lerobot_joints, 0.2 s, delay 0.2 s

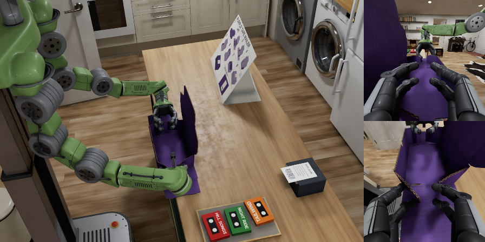R joints 23 -7 45 53 99 -135 37, 472 -147 909, 3 77 -64, 100 -4 1, 54, tips 18 -48 150, 18 23 146, -18 25 146, -18 -24 146. L joints 16 2 46 21 128 -133 25, 484 85 959, -3 -100 -7, -100 3 -2, 22, tips 19 19 146, 18 -19 147, -18 -19 147, -18 19 147. Torso joints 785. Base. Camera 367 -1218 2112, 11 75 -66, 98 -19 -5
{"right_j1.pos": 22.6, "right_j2.pos": -7.3, "right_j3.pos": 45.3, "right_j4.pos": 52.8, "right_j5.pos": 99.4, "right_j6.pos": -134.6, "right_j7.pos": 37.0, "right_grip.pos": 43, "right_thumb_x.pos": 18.3, "right_thumb_y.pos": -47.9, "right_thumb_z.pos": 149.6, "right_index_x.pos": 18.4, "right_index_y.pos": 22.6, "right_index_z.pos": 145.5, "right_middle_x.pos": -18.4, "right_middle_y.pos": 25.0, "right_middle_z.pos": 146.0, "right_ring_x.pos": -18.4, "right_ring_y.pos": -24.3, "right_ring_z.pos": 145.9, "left_j1.pos": 16.3, "left_j2.pos": 2.0, "left_j3.pos": 46.4, "left_j4.pos": 21.2, "left_j5.pos": 127.7, "left_j6.pos": -132.7, "left_j7.pos": 25.2, "left_grip.pos": 17, "left_thumb_x.pos": 18.6, "left_thumb_y.pos": 19.1, "left_thumb_z.pos": 146.5, "left_index_x.pos": 18.4, "left_index_y.pos": -18.9, "left_index_z.pos": 146.8, "left_middle_x.pos": -18.4, "left_middle_y.pos": -19.4, "left_middle_z.pos": 146.7, "left_ring_x.pos": -18.4, "left_ring_y.pos": 19.1, "left_ring_z.pos": 146.7, "t1.pos": 785.5, "forward.pos": 0.0, "left.pos": 0.0, "turn_left.pos": 0.0}

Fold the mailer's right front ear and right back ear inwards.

{"right_j1.pos": 22.4, "right_j2.pos": -7.0, "right_j3.pos": 45.0, "right_j4.pos": 52.6, "right_j5.pos": 99.1, "right_j6.pos": -134.2, "right_j7.pos": 36.9, "right_grip.pos": 89, "right_thumb_x.pos": 18.3, "right_thumb_y.pos": -57.7, "right_thumb_z.pos": 147.0, "right_index_x.pos": 18.4, "right_index_y.pos": 71.9, "right_index_z.pos": 142.5, "right_middle_x.pos": -18.4, "right_middle_y.pos": 57.3, "right_middle_z.pos": 146.2, "right_ring_x.pos": -18.4, "right_ring_y.pos": -57.3, "right_ring_z.pos": 147.0, "left_j1.pos": 16.3, "left_j2.pos": 3.7, "left_j3.pos": 44.1, "left_j4.pos": 19.5, "left_j5.pos": 128.8, "left_j6.pos": -133.5, "left_j7.pos": 24.8, "left_grip.pos": 18, "left_thumb_x.pos": 18.2, "left_thumb_y.pos": 19.2, "left_thumb_z.pos": 146.6, "left_index_x.pos": 18.4, "left_index_y.pos": -19.2, "left_index_z.pos": 146.9, "left_middle_x.pos": -18.4, "left_middle_y.pos": -19.9, "left_middle_z.pos": 146.9, "left_ring_x.pos": -18.4, "left_ring_y.pos": 20.3, "left_ring_z.pos": 146.9, "t1.pos": 784.9, "forward.pos": -0.1, "left.pos": 0.1, "turn_left.pos": 0.0}
